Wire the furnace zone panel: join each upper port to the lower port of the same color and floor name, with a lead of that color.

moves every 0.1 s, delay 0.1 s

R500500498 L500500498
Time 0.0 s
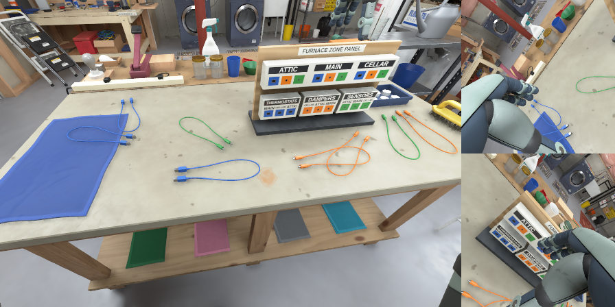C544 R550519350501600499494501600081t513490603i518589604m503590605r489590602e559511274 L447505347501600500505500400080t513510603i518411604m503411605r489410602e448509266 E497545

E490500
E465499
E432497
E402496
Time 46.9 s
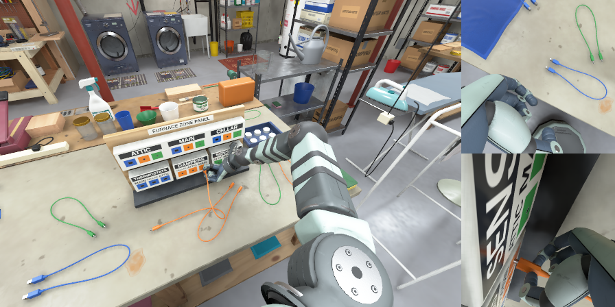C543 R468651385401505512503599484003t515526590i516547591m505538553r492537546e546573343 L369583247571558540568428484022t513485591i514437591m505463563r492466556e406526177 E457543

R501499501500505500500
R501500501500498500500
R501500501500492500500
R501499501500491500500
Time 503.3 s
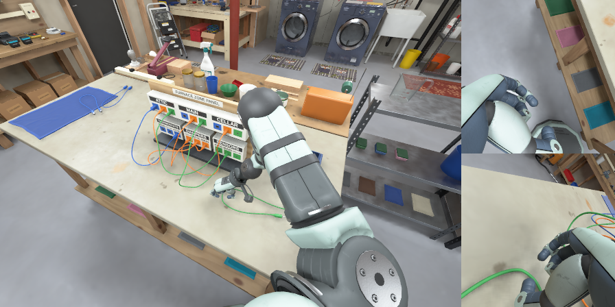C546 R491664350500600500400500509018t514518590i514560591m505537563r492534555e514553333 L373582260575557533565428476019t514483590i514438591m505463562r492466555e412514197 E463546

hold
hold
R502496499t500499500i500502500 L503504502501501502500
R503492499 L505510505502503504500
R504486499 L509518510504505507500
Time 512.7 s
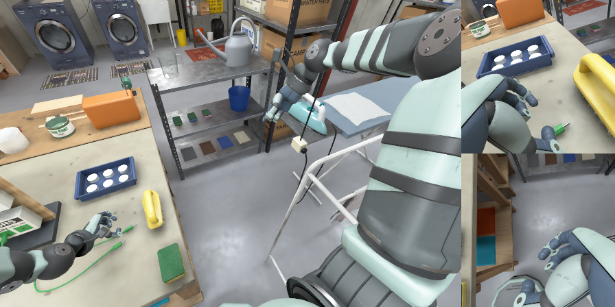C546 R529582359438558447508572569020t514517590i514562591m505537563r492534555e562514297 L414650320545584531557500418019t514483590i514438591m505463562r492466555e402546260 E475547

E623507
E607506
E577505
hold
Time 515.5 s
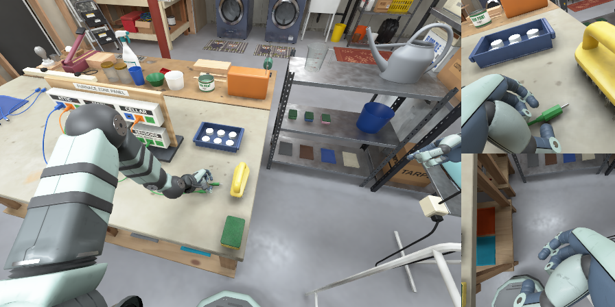C548 R597581319419558493546572552020t514517590i514562591m505537563r492534555e589513249 L480662354554584502504500400015t514480590i514441591m505463562r492466555e438557315 E510549

L501503503t501500500i500502500m499500500r499500500
L502503502t501501501i500499501m500500501r500500501
L501502503501501500500t500501500
L501502503
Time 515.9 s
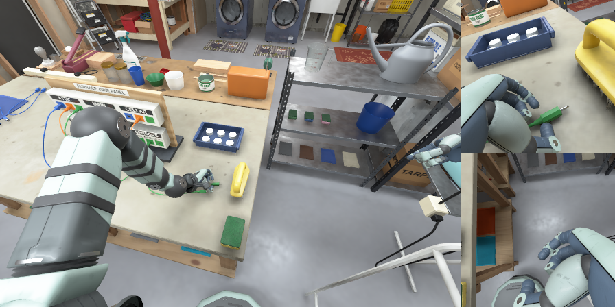C548 R597581319419558493546572552020t514517590i514562591m505537563r492534555e589513249 L481663355554584502504500400014t514480590i514442591m505463562r491466555e439559316 E510549

L501503502
L501503501
L500504500
L499504500
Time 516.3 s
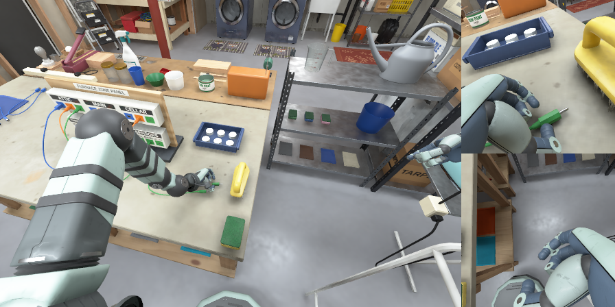C548 R597581319419558493546572552020t514517590i514562591m505537563r492534555e589513249 L482665357554584502503501400015t514480590i514441592m505463563r492466556e440561316 E510549

L499504499
L499505499
L499505499
L500503499
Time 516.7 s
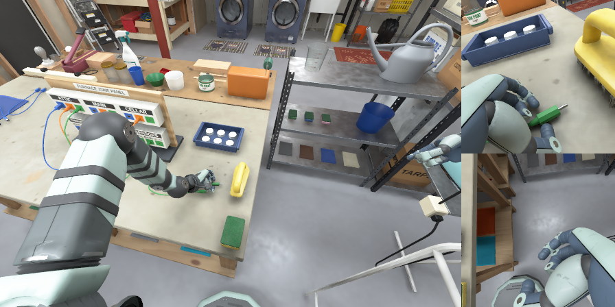C548 R597581319419558493546572552020t514517590i514562591m505537563r492534555e589513249 L482667357554584502503501400016t514481590i514441592m505463563r492466556e440563317 E510549

L500502499
hold
hold
Lt500499500i500501500
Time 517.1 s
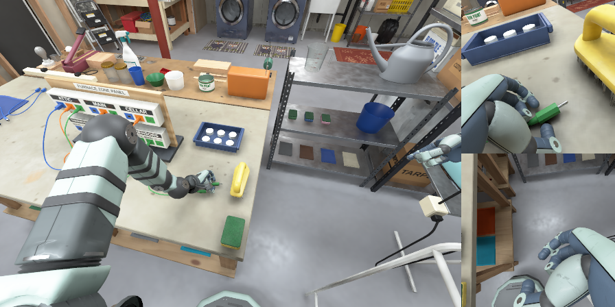C548 R597581319419558493546572552020t514517590i514562591m505537563r492534555e589513250 L482668357554584502503501400015t514481590i514441591m505463563r492466556e440564317 E510549

Lt500495500i500505500
hold
Li500504500
Li501504500
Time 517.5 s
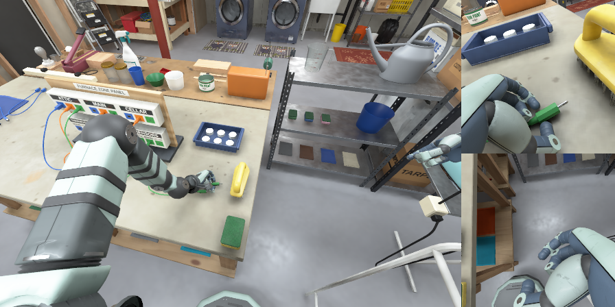C548 R597581320419558493546572552020t514517590i514562591m505537563r492534555e589513250 L482668357554584502503501400011t515478590i515445591m505463563r492466556e440564317 E510549

Lt500498500i501504500
Lt500498501i501504501
Lt500497501i500504501
Lt500497500i500505500
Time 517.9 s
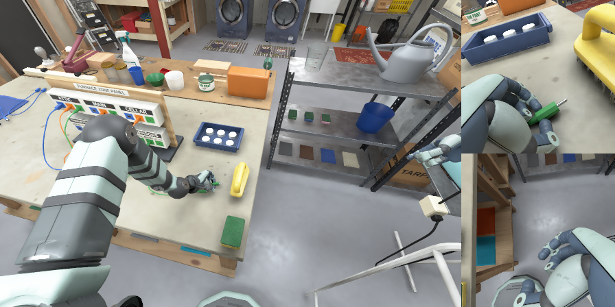C548 R597581320419558493546572552020t514517590i514562591m505537563r492534555e589513250 L482668357554584502503501400006t515475590i516449591m505463563r492466556e440564317 E510549

Lt499496500i500505500
Lt499498499i500503499m500500499r500500499
Lt500494497i501506496m500500497r500500498
Lt501490495i502510494r500500497
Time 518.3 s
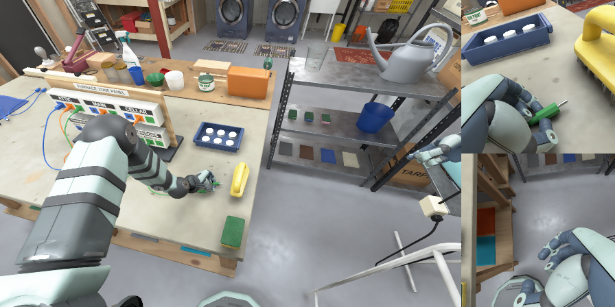C548 R597581320419558493546572552020t514517590i514562591m505537563r492534555e589513250 L482668357554584502503501400003t515474591i515452592m505463563r492466556e440564317 E510549

Lm500500497
Lm500500497r500500498
Lr500500498
Lm500500497r500500498
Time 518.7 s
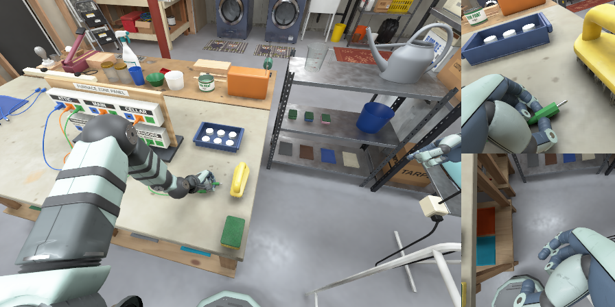C548 R597581319419558493546572552020t514517590i514562591m505537563r492534555e589513250 L482668357554584502503501400002t515473590i516453591m505463558r492466552e440564317 E510549

hold
Lm500500497r500500498
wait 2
Lm500499498r500499498
hold
L499498499
L499496499
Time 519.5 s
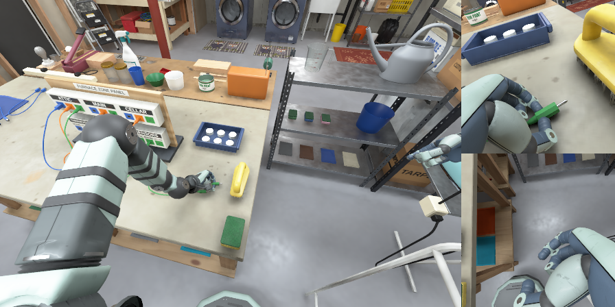C548 R597581319419558493546572552020t514517590i514562591m505537563r492534555e589513250 L482668357554584502503501400002t515473590i516453591m506462553r492465548e440564317 E510549

L499494499t500493497i501508496r500499499
L499493499t500496499i501505498
L499493499
L499494499
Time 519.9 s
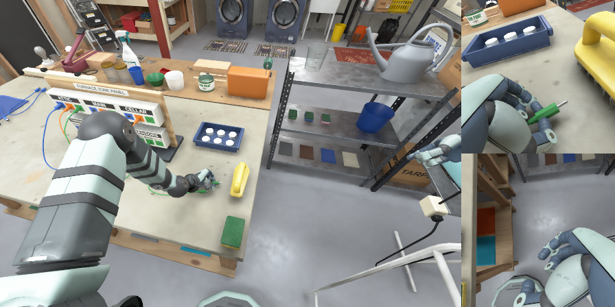C548 R597581319419558493546572552020t514517590i514562591m505537563r492534555e589513249 L482666357554584502503501400003t515473590i515453592m506462553r492464547e440562316 E510549

L499494499
L499494499
L499494499
L499494499
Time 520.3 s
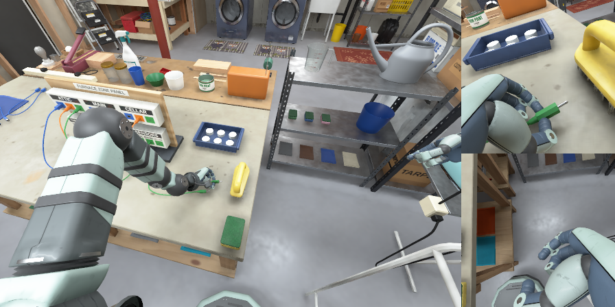C548 R597581319419558493546572552020t514517590i514562591m505537563r492534555e589513249 L482663357554584502503501400003t515473591i516453592m506462553r492464547e440559316 E510549

L499494499
L499494499
L499496499
hold
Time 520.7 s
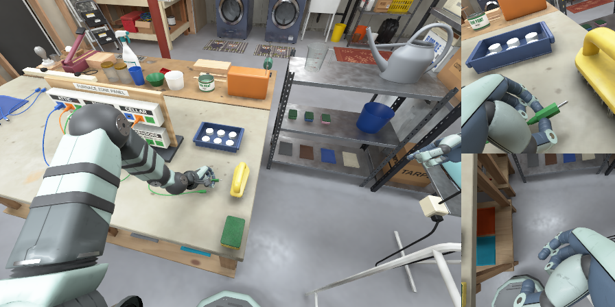C548 R597581319419558493546572552020t514517590i514562591m505537563r492534555e589513249 L482661357554584502503501400003t515473591i516453592m506462553r492464547e439557315 E510549

hold
hold
hold
L500499500
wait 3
L499493499
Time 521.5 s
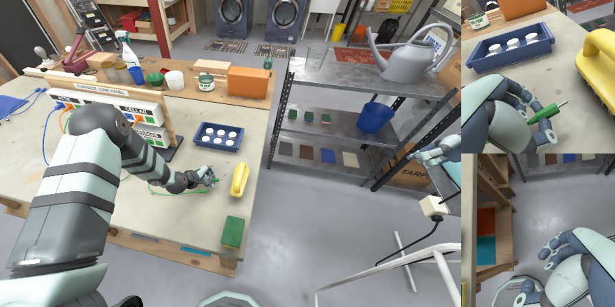C548 R597581319419558493546572552020t514517590i514562591m505537563r492534555e589513249 L482661357554584502503500400003t515473591i516453592m506462553r492464547e440557315 E510549

L498486499
L495479500500498500500
L491474500501495501500
L485472501502492503500
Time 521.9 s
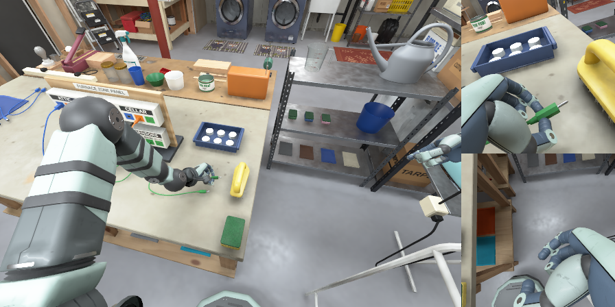C548 R597581319419558493546572552020t514517590i514562591m505537563r492534555e589513249 L481655357554584503504500400003t515473591i516453592m506462553r492464547e439552314 E510549

L479473502503488504500
L474476502503485504500
L471480503503484504500
L470484504504483505500
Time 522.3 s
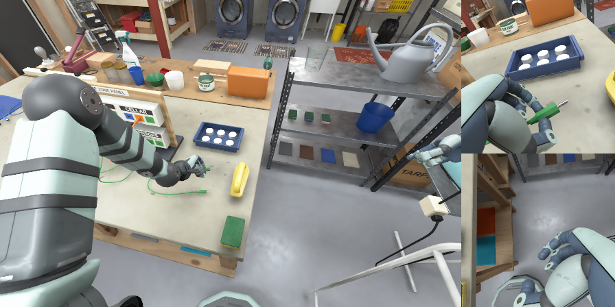C548 R597581319419558493546572552020t514517590i514562591m505537563r492534555e589513249 L473644359549586515521505402003t515473591i516453592m506462553r492464547e437540309 E510549

L469486504504483505500
L470490504503483505500t501494498i501506497
L470494503503483505500t501495498i501505498
L471496504504483505500i501506497
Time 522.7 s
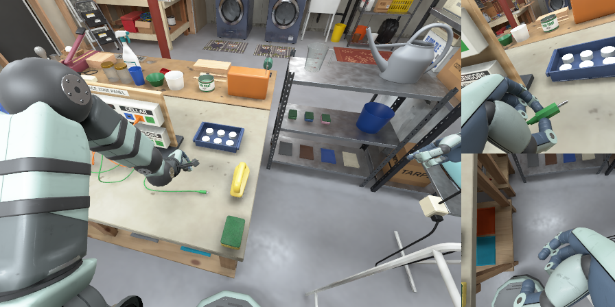C548 R597581320419558493546572552020t514517590i514562591m505537563r492534555e589513250 L459639361537588530545511411003t515473591i516453592m506462553r492464547e439534306 E510549

L470499504504483505500i501505497
L470500504504482505500t501494498i501506497
L470500504504482505500t501495498i501505497
L471501504504483505500t501494498i500506497
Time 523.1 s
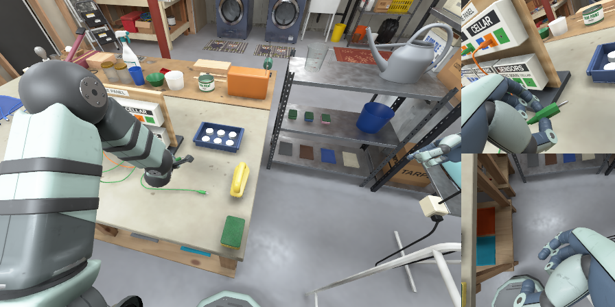C548 R597581320419558493546572552020t514517590i514562591m505537563r492534555e589513250 L446638363521588542565520427003t515473591i516453592m506462553r492464547e444536307 E510549

L470504504503483506500t501495498i500505497
L470508505503482505500
L471511505504483505500
L471515504504483505500m500500501
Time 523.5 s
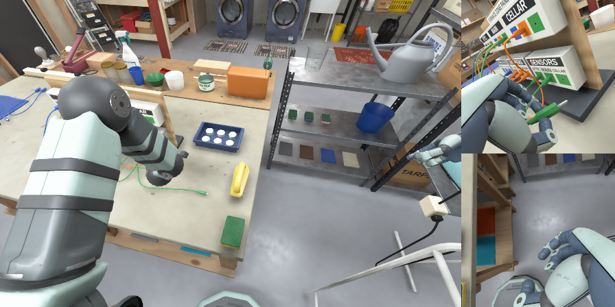C548 R597581319419558493546572552020t514517590i514562591m505537563r492534555e589513250 L432640366502587549580528448003t515473591i515453592m506462553r492464547e448543311 E510549

L471517505504483505500
L473517508504484505500
L477516511503485504500
L485512516502489503500
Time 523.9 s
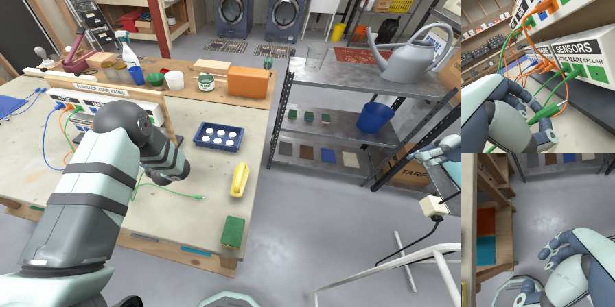C548 R597581319419558493546572552020t514517590i514562591m505537563r492534555e589513249 L419647369482583552588537471003t515473591i515453592m506462553r492464547e451557316 E510549

L492508521502493502500
L499504523501496501500
L503501522
L503499515
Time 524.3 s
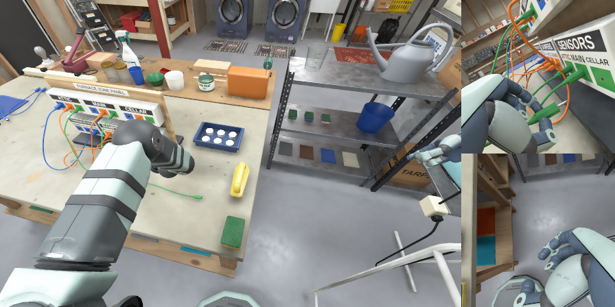C548 R597581319419558493546572552020t514517590i514562591m505537563r492534555e589513249 L415651378473582551590540484003t515473591i515453592m506462554r492464547e453568317 E510549

L502499508
hold
L499499500
hold
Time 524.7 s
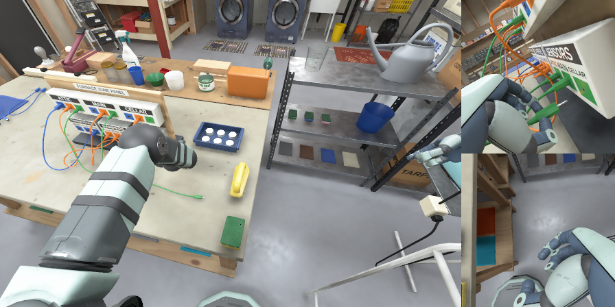C548 R597581319419558493546572552020t514517590i514562591m505537563r492534555e589513249 L416651383473582551590540484003t515473591i515453592m506462554r492464547e454570317 E510549

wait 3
L499499500
L499499502501501501500
L499500504501502501500
L499499504
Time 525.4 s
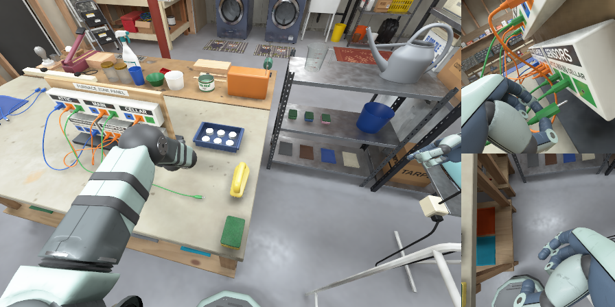C548 R597581319419558493546572552020t514517590i514562591m505537563r492534555e589513249 L416651383472581551590541483003t515473591i515453592m506462554r492464547e454571317 E510549

L500499504500502500500
L500499504
L500499504
L501499505
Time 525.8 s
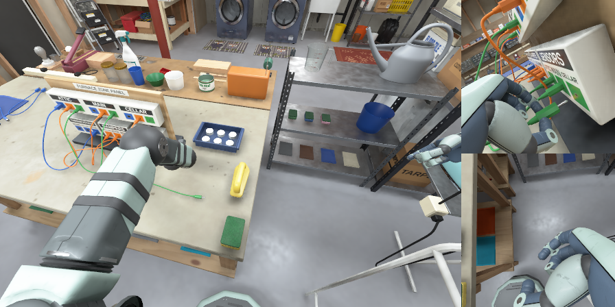C548 R597581319419558493546572552020t514517590i514562591m505537563r492534555e589513249 L416651386473581552589541481003t515473591i515453592m506462554r492464547e454571317 E510549

L501500504
L501499502
L501499501
hold
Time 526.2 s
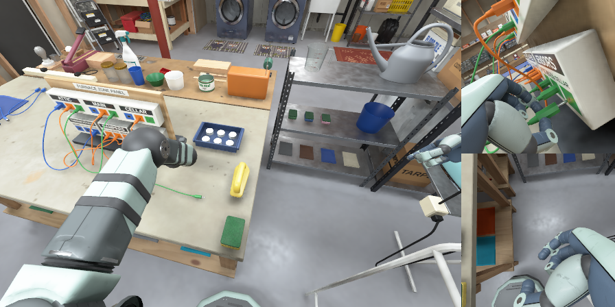C548 R597581319419558493546572552020t514517590i514562591m505537563r492534555e589513249 L416651388473581552589541481003t515473591i515453592m506462554r492464547e454573317 E510549

L499500501
L498500502
hold
L500499501
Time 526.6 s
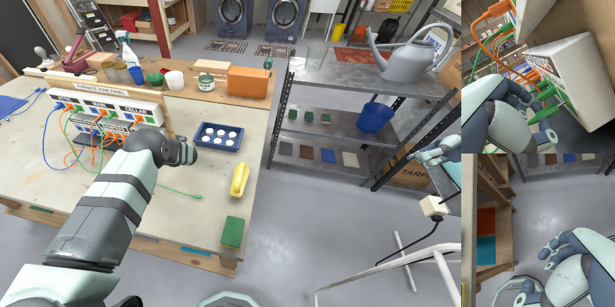C548 R597581319419558493546572552020t514517590i514562591m505537563r492534555e589513249 L416651389473581552589541481003t515473591i515453592m506462554r492464547e455574317 E510549

L501499502
L501499503
L500499503t500494498i501506497
L499500498t500493497m500500499
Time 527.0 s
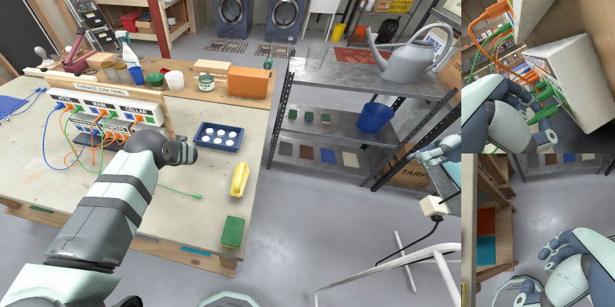C548 R597581319419558493546572552020t514517590i514562591m505537563r492534555e589513250 L417651390473581552589541481003t515473590i515453592m506462554r492464547e455574317 E510549

Lt501493497
hold
hold
hold
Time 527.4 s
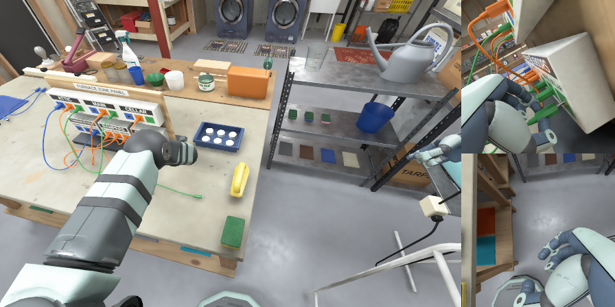C548 R597581319419558493546572552020t514517590i514562591m505537563r492534555e589513249 L417651389473581552589541481003t514473590i515453592m506462553r492464547e455574317 E510549

hold
L501499501499499500500t501492497i501508496
L502498503497497501500t501491496i502509495
L503498504497496500500t502490495i502510494
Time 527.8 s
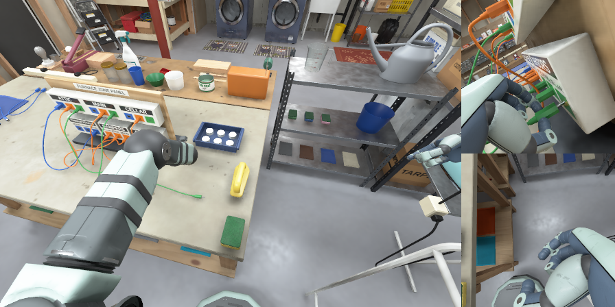C548 R597581319419558493546572552020t514517590i514562591m505537563r492534555e589513249 L417651390473581552589541481003t514473590i515453592m506462553r492464547e455574317 E510549

L502499504500495500500t502488494i502512493
L502500503501496500500t502486493i502514491
L503500503502496499500t503485493i502515490
L503500504502496499500t503483491i502517488
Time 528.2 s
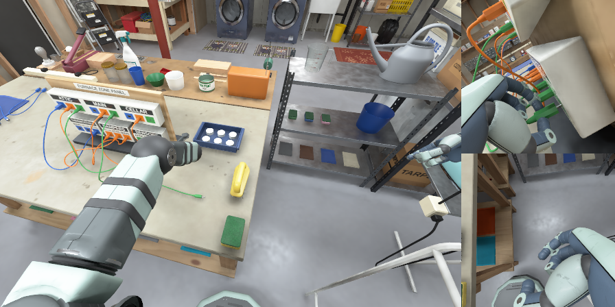C548 R597581320419558493546572552020t514517590i514562591m505537563r492534555e589513250 L417651391469582548590541487002t514472589i517453591m506462553r492464547e457578317 E510549

L503500504502497500500t504482490i504518487
L503500504502497500500
L503499504t505482490
L503499504501499499500
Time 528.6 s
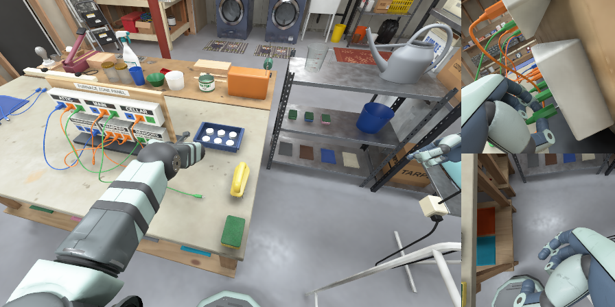C548 R597581320419558493546572552020t514517590i514562591m505537563r492534555e589513250 L418651392467581548591541493001t513472589i516453591m506462553r492464547e459583317 E510549

L504499505
hold
L504500505
hold
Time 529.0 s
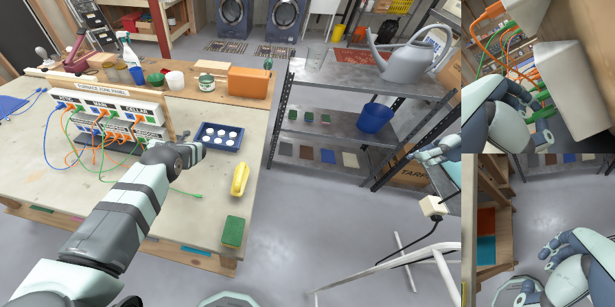C548 R598581320419558493546572552020t514517590i514562591m505537563r492534555e590513251 L418651392467581548591541495001t512471589i515453591m506462553r492464547e460585317 E510549

L503500505
hold
hold
L503499505t507481489i505520486
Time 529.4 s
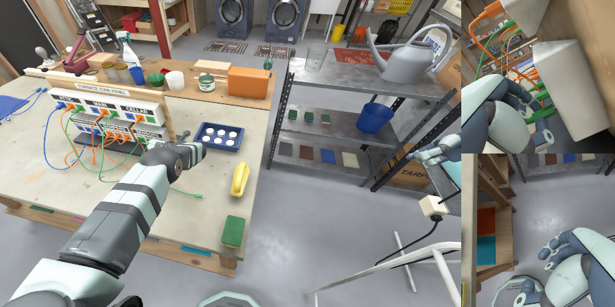C548 R598581320419558493546572552020t514517590i514562591m505537563r492534555e589513251 L418651393467581548591541495001t512471589i515453591m506462553r492464547e460585317 E510549

L503499506499501500500t507479488i505521485
Li505521484
L504498505499501501500t506479487
L504497505498501501500
L504497506
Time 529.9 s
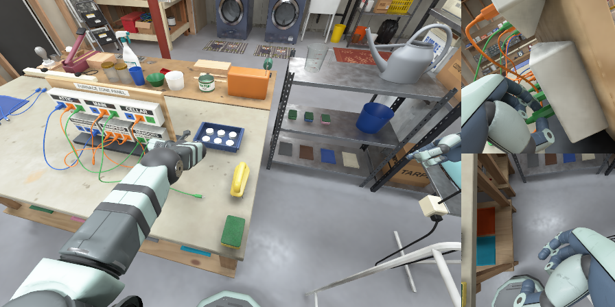C548 R598581320419558493546572552020t514517590i514562591m505537563r492534555e589513251 L418651393466581547591541494001t513471589i515453591m506462553r492464547e460586316 E510549

L504497506499501500500
hold
L504497506
Lt506479487
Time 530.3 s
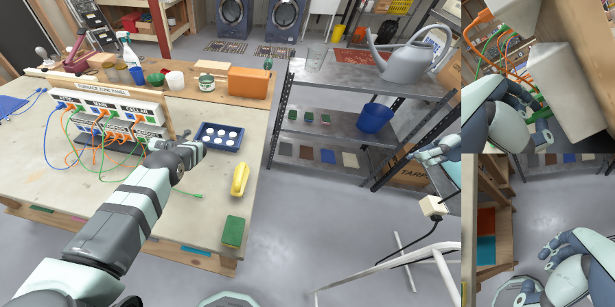C548 R598581320419558493546572552020t514517590i514562591m505537563r492534555e590513251 L418651394466582545591541493001t512471589i515453591m506462553r492464547e460588316 E510549

L504498506
L504498506
hold
hold
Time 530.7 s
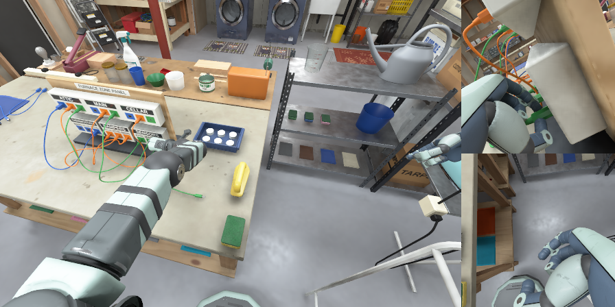C548 R598581320419558493546572552020t514517590i514562591m505537563r492534555e590513251 L418651394466582545591541493000t511471589i515453591m506462553r492464547e460588316 E510549

L502499501
L503498501
L503498501
L503498500t505484491i504517489
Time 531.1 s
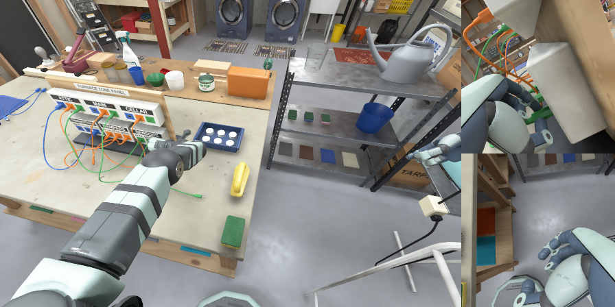C548 R598581320419558493546572552020t514517590i514562591m505537563r492534555e590513250 L418651393466582546591541493001t511471589i515453591m506462553r492464547e460587316 E510549

L503498500t501494497i501507497
L503498500t500501500i500501500
Li500500499
hold
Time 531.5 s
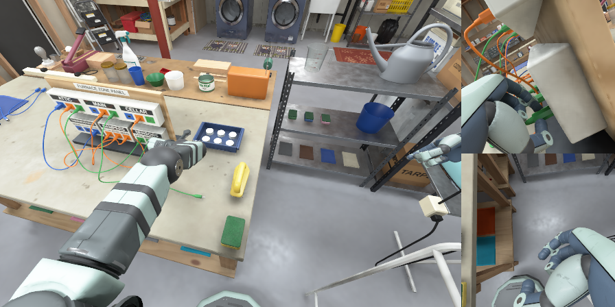C548 R597581320419558493546572552020t514517590i514562591m505537563r492534555e589513250 L418651393466582546591541493003t511472590i515451593m506462553r492464547e460585316 E510549

Lt500501500i500501499
Lt500503500i500499499
Lt501507501i500494499m500501503r500501502
Lt502505501i499493499m500500505r500501504
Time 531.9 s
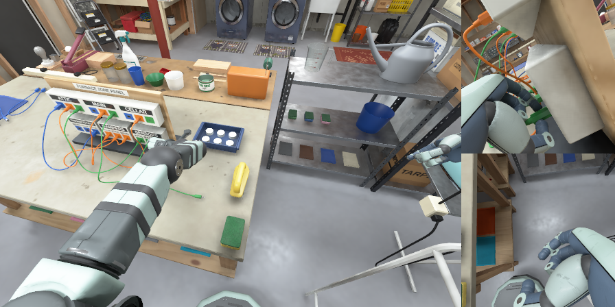C548 R597581319419558493546572552020t514517590i514562591m505537563r492534555e589513249 L418651393466582546591541493006t511474589i515448592m506462553r492464547e460585316 E510549

Lt502503501i499494499m500500505r500502505
Lt502500500i500498500m500500505r500501505
L498498496i500501500m500500504r500500504
L498496493t501500500m500501504r500500503
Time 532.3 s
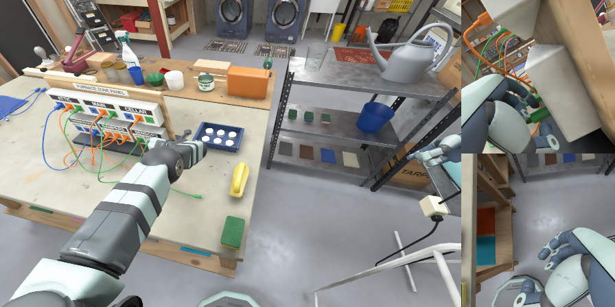C548 R597581319419558493546572552020t514517590i514562591m505537563r492534555e589513249 L419651393466582546591541492012t513478590i514442591m506463559r492466553e460585316 E510549

L498493487
L498490481
L497488473
L496487466
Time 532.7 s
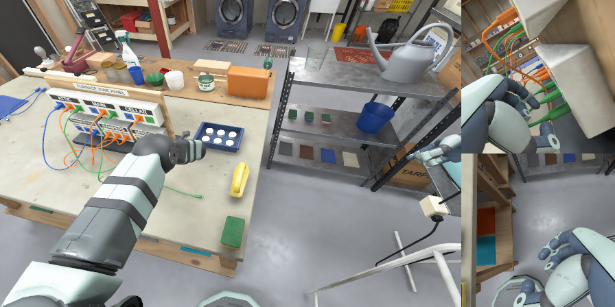C548 R597581319419558493546572552020t514517590i514562591m505537563r492534555e589513249 L418648387466582546591541492011t514478590i514443591m506464562r492466555e458576317 E510549

L495488460
L494489456500501499500e495469497
L496492460499503499500e500474496
L498495466498505499500t500502500i500498500e500481496
